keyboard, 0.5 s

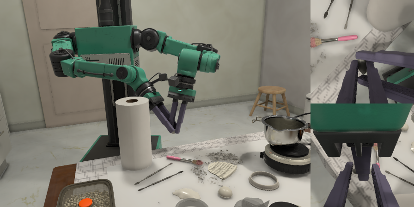R 44 318 766, 55 71 -44, -45 -19 -87, 33. L 47 320 761, -25 95 -19, -88 -14 45, 14. Camera 879, -1 29 96, 100 5 0

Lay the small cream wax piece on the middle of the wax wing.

R> a9 r11 w7 z16 L> d14 s8 q1 x2
